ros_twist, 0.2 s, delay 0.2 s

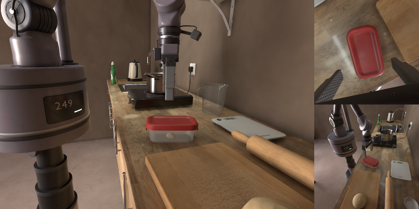R 473 139 1074, 1 0 -100, 48 -87 0, 110. Camera 695 -360 1181, -45 86 -26, 88 47 1

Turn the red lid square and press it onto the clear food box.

finished: true
